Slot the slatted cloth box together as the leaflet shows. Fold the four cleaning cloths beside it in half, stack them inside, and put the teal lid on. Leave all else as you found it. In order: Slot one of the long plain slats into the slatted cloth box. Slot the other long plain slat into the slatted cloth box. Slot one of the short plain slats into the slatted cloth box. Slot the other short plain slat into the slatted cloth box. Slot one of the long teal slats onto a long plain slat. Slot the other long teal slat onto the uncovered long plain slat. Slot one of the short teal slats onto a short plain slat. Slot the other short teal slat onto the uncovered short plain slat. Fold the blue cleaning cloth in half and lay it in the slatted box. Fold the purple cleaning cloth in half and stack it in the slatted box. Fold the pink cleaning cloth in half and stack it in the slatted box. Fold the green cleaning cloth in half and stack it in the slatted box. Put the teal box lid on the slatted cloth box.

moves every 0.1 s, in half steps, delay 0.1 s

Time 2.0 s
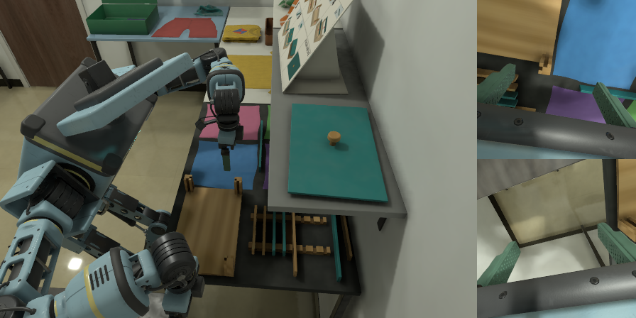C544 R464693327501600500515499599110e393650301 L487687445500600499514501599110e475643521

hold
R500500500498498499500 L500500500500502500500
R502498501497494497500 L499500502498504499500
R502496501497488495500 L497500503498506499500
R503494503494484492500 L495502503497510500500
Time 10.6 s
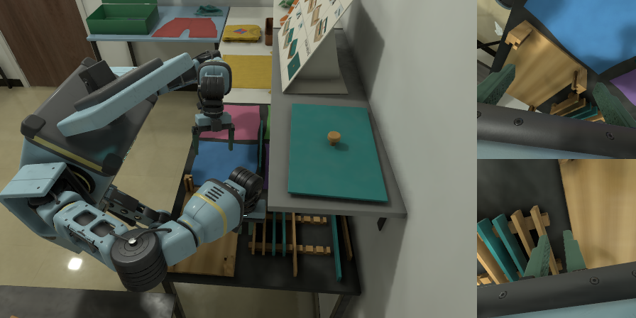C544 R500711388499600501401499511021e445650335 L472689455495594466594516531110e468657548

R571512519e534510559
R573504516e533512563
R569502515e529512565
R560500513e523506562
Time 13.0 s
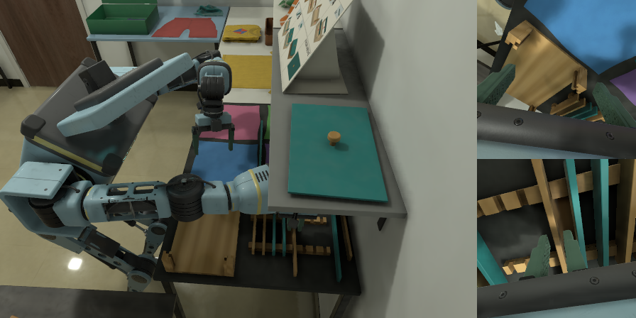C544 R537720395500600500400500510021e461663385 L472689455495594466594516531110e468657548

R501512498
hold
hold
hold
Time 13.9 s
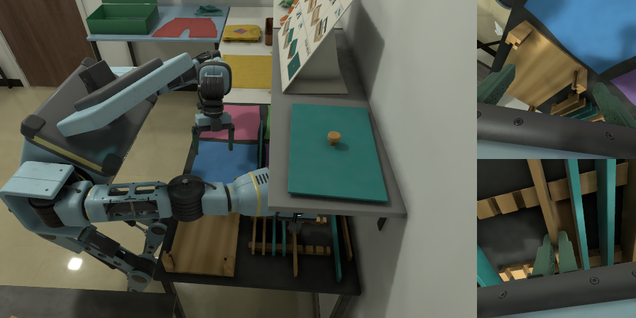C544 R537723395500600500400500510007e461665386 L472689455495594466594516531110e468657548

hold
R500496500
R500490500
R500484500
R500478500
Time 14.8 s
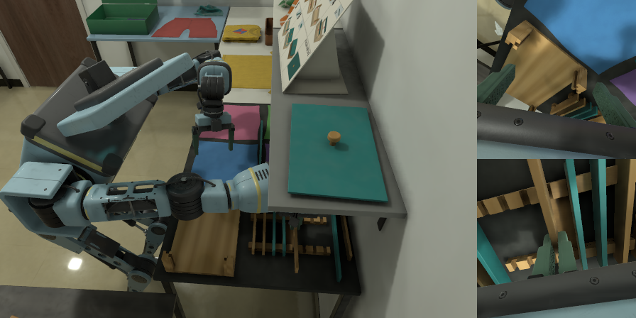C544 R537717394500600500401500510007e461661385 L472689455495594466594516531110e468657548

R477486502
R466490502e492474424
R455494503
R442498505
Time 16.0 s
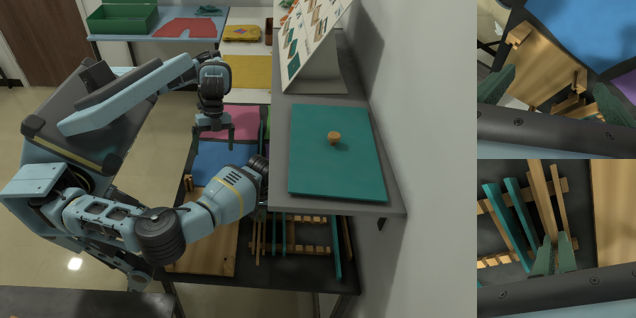C544 R509710398500600501401500511007e452650347 L472689455495594466594516531110e468657548

R464478505
R466478505
R462482504
R454484505e485480481
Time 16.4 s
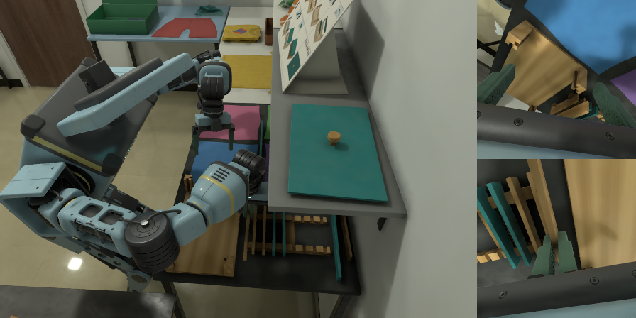C544 R500705399500600501401500511007e449647342 L472689455495594466594516531110e468657548

R437490506
R421498508
R415502506499500502500
R414502507e480488477
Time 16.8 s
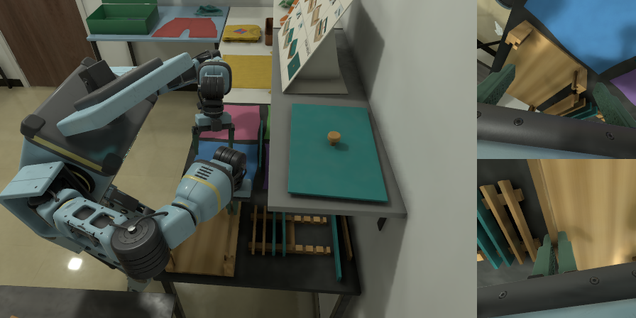C544 R487703401500600501401500510007e445644337 L472689455495594466594516531110e468657548

R413500509
R413500509500500500500
R414502507
R417502507e488492489
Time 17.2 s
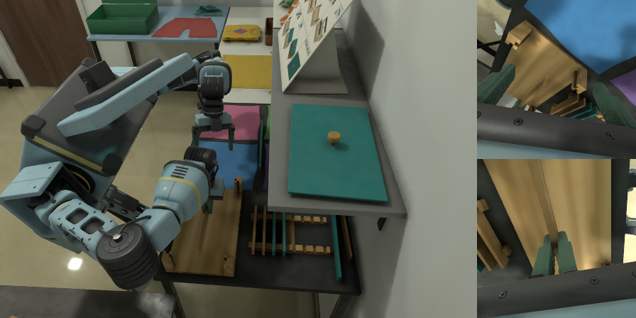C544 R467703403501600501401501511007e441642332 L472689455495594466594516531110e468657548

R425500507e490488494
R435500507e493488496
R449500506
R466500502
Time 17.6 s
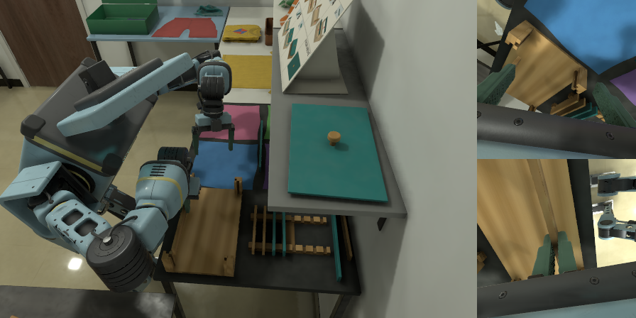C544 R451704405501600501401500511007e438640330 L472689455495594466594516531110e468657548

R483500501
hold
hold
hold
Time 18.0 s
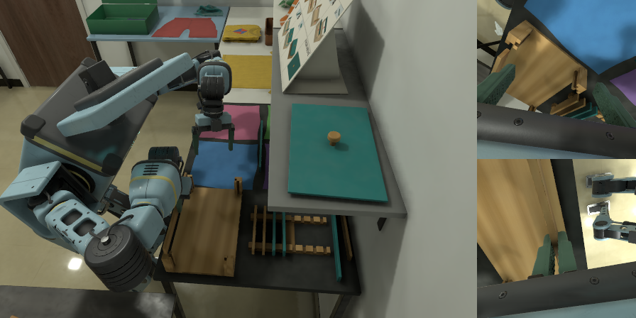C544 R446704405500600501401500511007e438639329 L472689455495594466594516531110e468657548

R502502501
R500502506497500500500
R501502508
R501504508
R500504506497500500500
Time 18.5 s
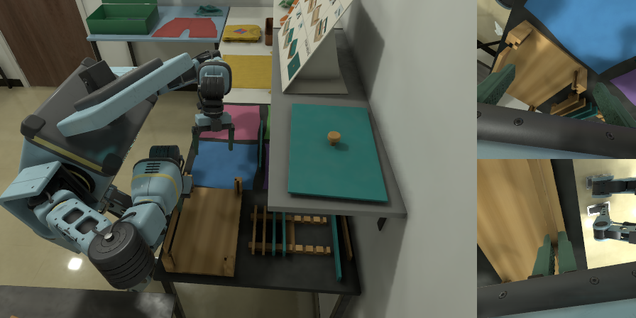C544 R446704406500600499401500510007e439639331 L472689455495594466594516531110e468657548

R500504503
R502506501
R500506500497500500500
R501504498
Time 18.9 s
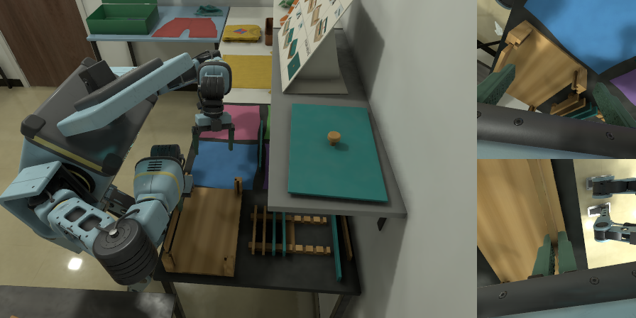C544 R446705407500600498401500510007e441639333 L472689455495594466594516531110e468657548

hold
R500500500
hold
R500500500
hold
R500500503
hold
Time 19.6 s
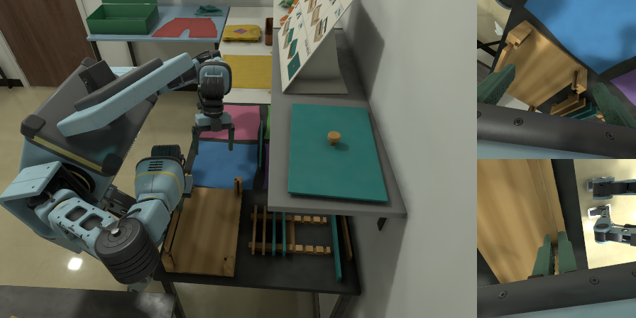C544 R446706407500600497401500510007e441639333 L472689455495594466594516531110e468657548

R500502503
R502502501503500500500
R500502500
R500502500503500500500
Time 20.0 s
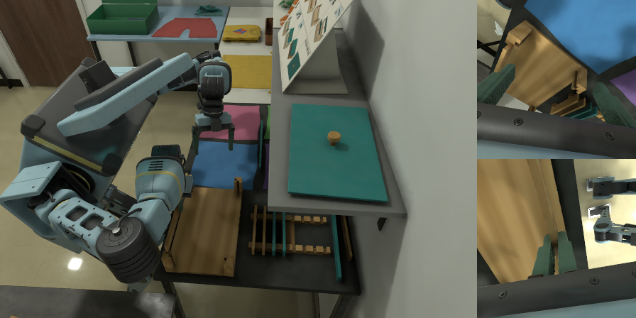C544 R446706407500600498401500510007e441640333 L472689455495594466594516531110e468657548

R500504500503500500500
R500504500503500500500
R500504500
R500506500
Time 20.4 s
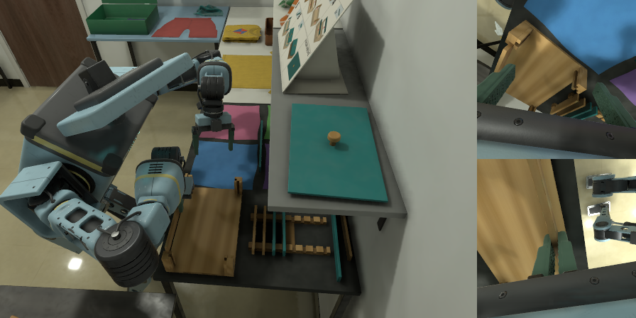C544 R446707407500600500401500510007e441641332 L472689455495594466594516531110e468657548

R500508500
R500510500
R500510500
R500506500
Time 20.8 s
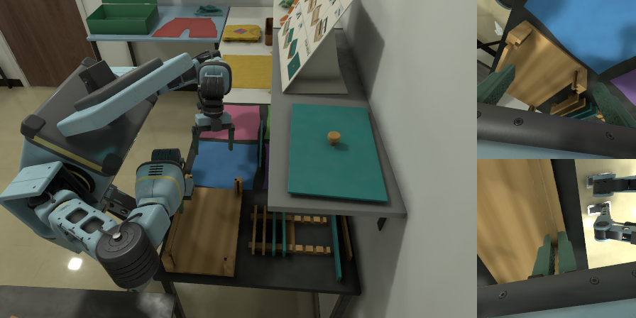C544 R446708407500600500401500510007e441642332 L472689455495594466594516531110e468657548

hold
hold
R500504500
R500508500
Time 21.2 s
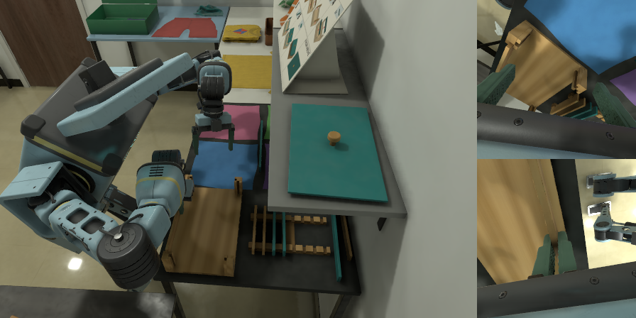C544 R446709407500600500401500510007e441642332 L472689455495594466594516531110e468657548

R500510500
R500510500
R500510500
R500510500
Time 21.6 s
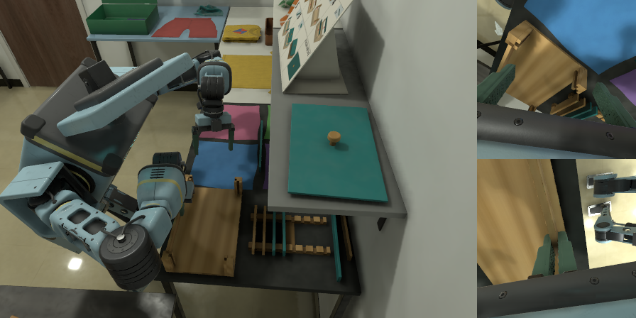C544 R446712407500600500401500510007e442643332 L472689455495594466594516531110e468657548

R500512500
R500512500
R500512500
R500510500
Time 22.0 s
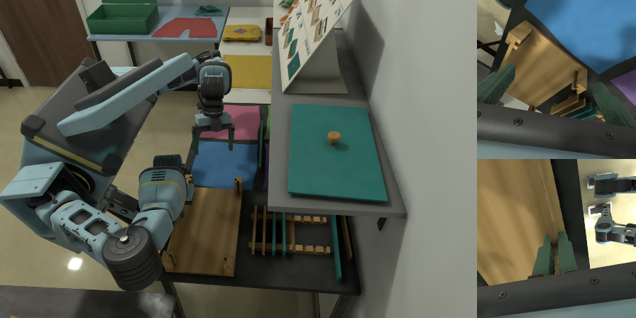C544 R446714407500600500401500510007e442645333 L472689455495594466594516531110e468657548

R500510500501500498500
R500510500
R500510500e502500504
R500512500
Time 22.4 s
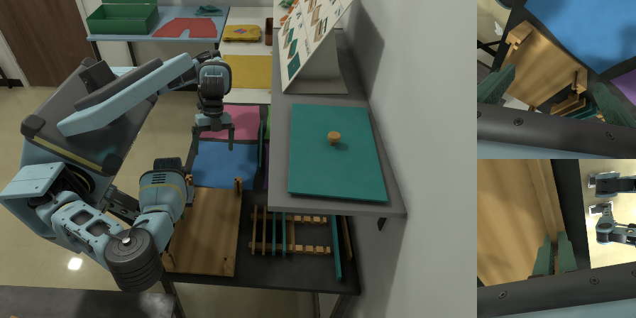C544 R446717407500600500401500510007e443647332 L472689455495594466594516531110e468657548

R500512500
R500512500
R502510501
R500510500
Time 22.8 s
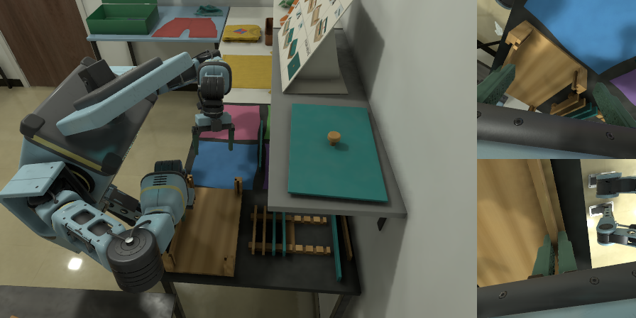C544 R446719407500600500401500510007e443647333 L472689455495594466594516531110e468656548

R500510500
R500508500
R500506500
R500506500
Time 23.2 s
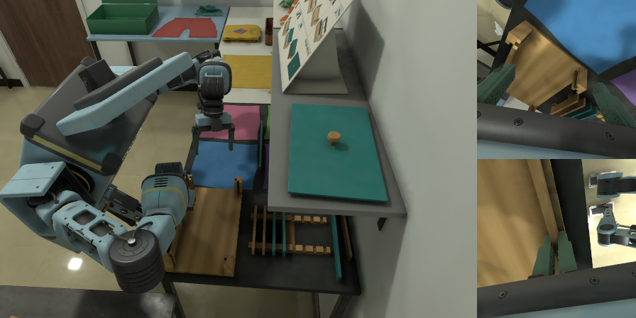C544 R446721407500600500401500510007e443649333 L472689455495594466594516531110e468656548

R500506500
R500506500
R500504500
R500506500
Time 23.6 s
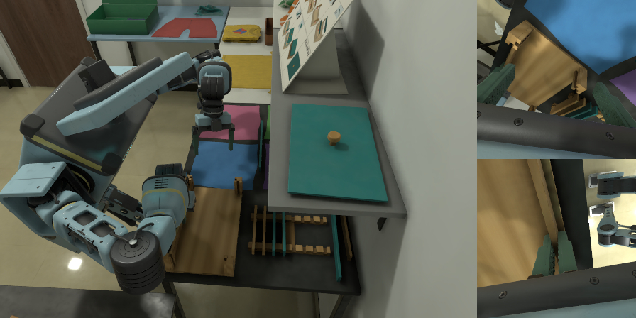C544 R446722407501600500401501510007e444650333 L472689455495594466594516531110e468656548

R500508500
R500500500
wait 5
R500502500
R500506500
R500512500
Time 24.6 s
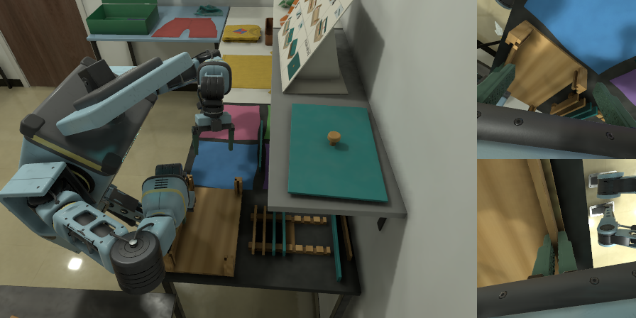C544 R446722407501600500401501510007e444650333 L472689455495594466594516531110e468656548

R500514500
R500516500
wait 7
R500500500
hold
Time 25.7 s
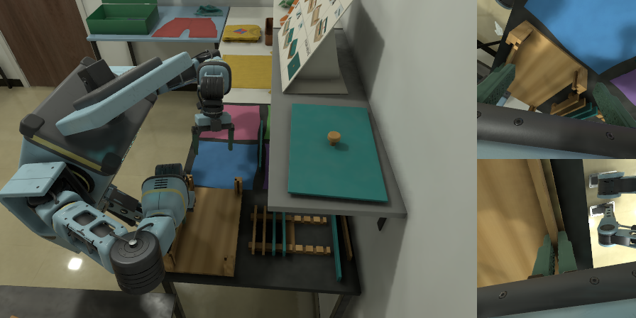C544 R446722407501600500401501510007e444650333 L472689455495594466594516531110e468656548

hold
hold
hold
R502500501500500500513
hold
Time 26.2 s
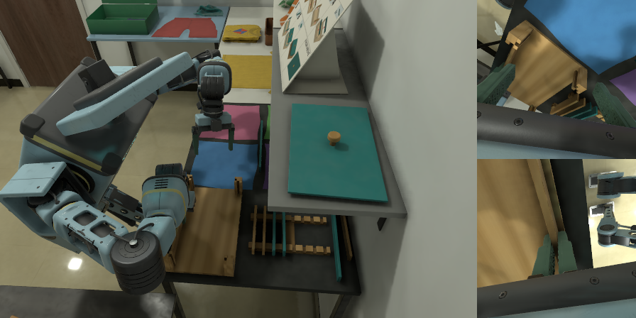C544 R446722407500600500401500510007e444650333 L472689455495594466594516531110e468656548

hold
hold
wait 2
R500506500 L500500500502494501500
R500510500 L501500498503490503494
